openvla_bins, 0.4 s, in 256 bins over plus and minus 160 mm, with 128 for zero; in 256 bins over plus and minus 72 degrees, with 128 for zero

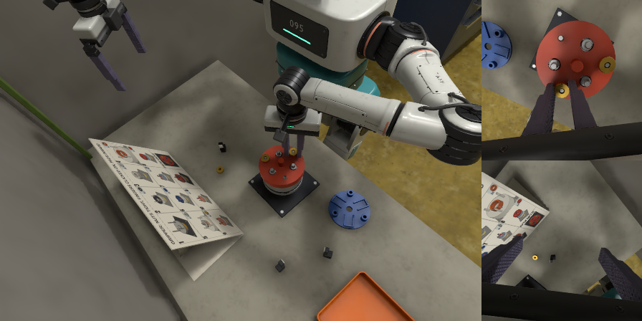R -293 -249 786, 17 49 86, 23 -86 45, 128. L 146 -25 823, 16 49 86, -96 -13 25, 23. Base. Camera 866, -16 -49 -86

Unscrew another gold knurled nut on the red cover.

128 128 128 128 128 128 255 128 128 128 114 87 57 1 128 128 128
